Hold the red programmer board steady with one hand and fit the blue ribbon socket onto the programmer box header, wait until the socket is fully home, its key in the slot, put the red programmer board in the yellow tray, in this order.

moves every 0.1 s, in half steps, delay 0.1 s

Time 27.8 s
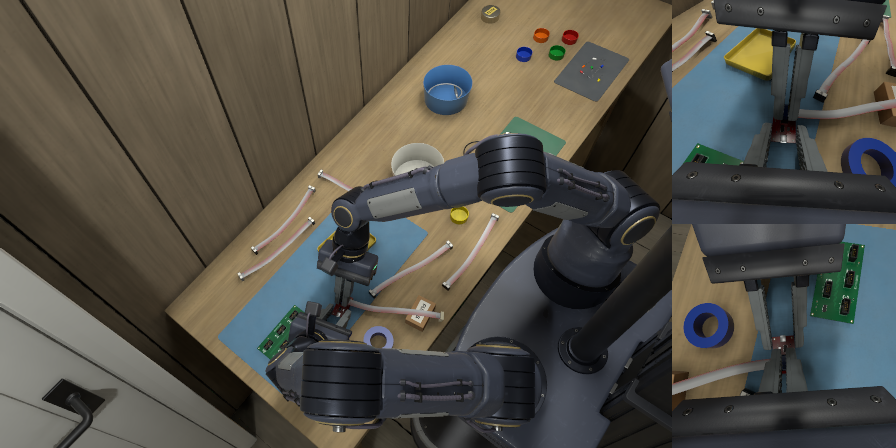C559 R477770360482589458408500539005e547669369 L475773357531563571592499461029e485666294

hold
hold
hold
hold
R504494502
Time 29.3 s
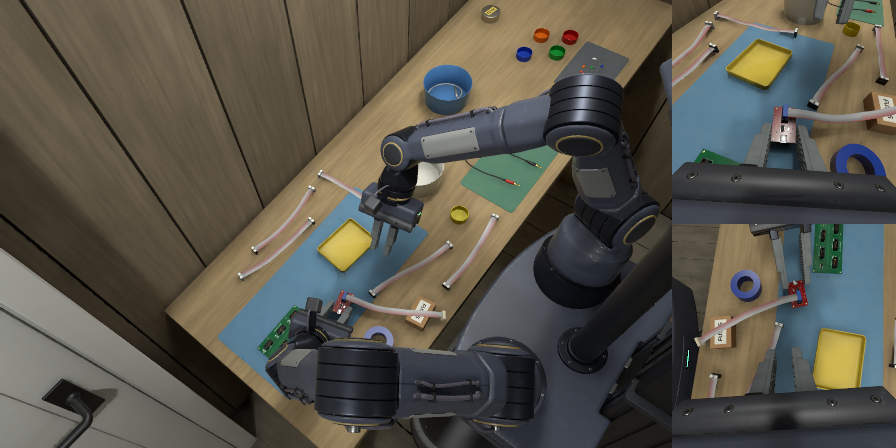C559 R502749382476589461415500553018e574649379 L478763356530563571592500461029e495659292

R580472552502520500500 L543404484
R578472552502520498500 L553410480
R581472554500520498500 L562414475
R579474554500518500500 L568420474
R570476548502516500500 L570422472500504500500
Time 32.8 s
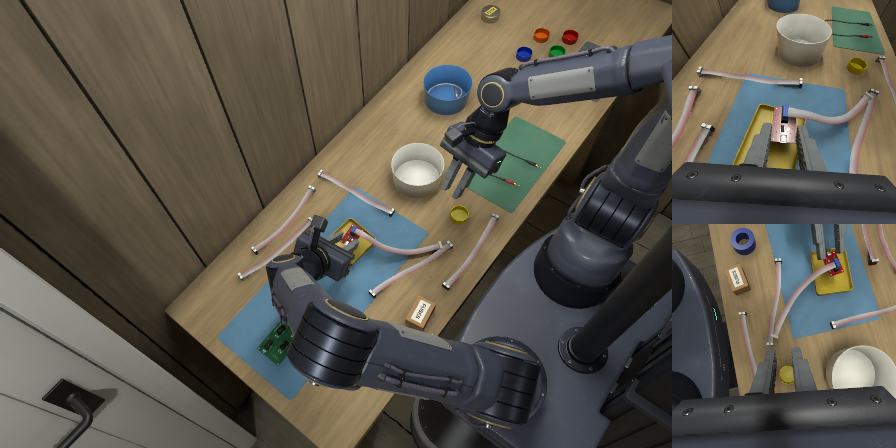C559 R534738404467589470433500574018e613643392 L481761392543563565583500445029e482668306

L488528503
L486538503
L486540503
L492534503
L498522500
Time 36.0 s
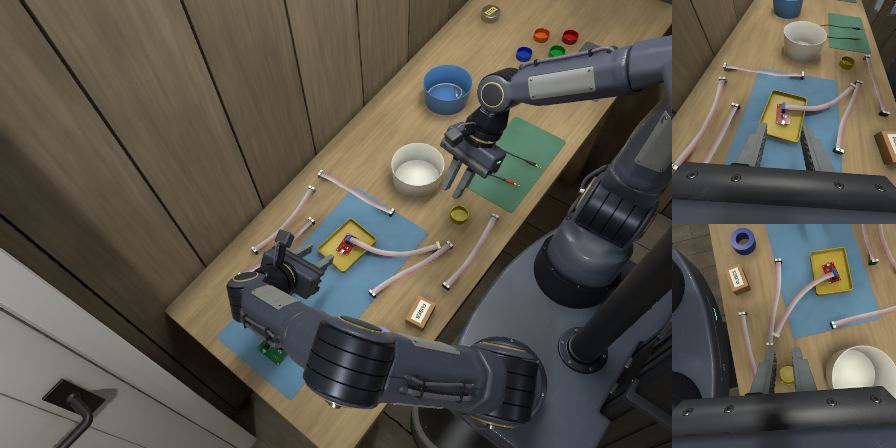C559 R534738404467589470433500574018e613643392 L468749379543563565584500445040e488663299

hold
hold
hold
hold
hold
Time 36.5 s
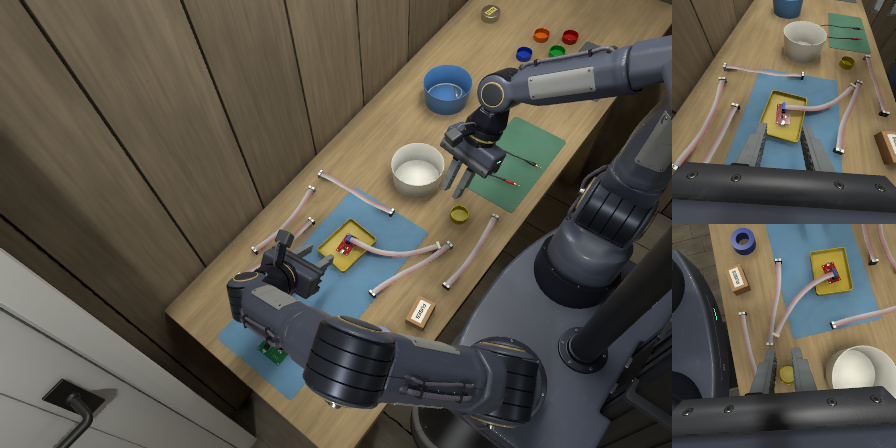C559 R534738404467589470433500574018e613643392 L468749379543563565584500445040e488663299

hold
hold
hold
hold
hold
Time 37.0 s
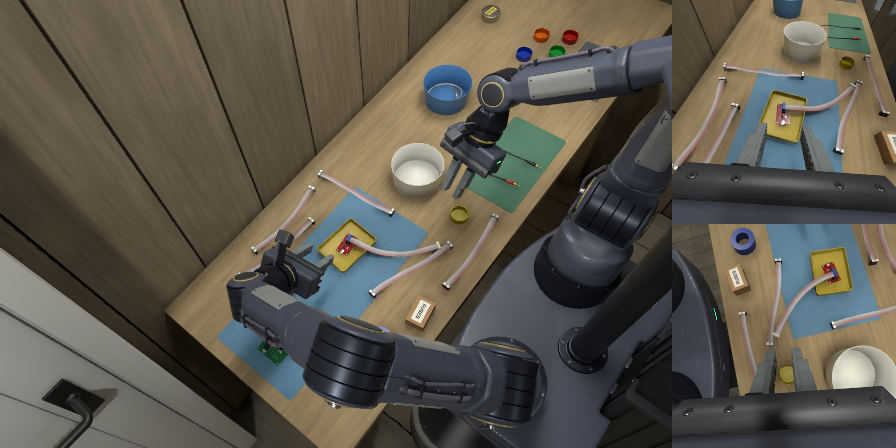C559 R534738404467589470433500574018e613643392 L468749379543563565584500445040e488663299

done
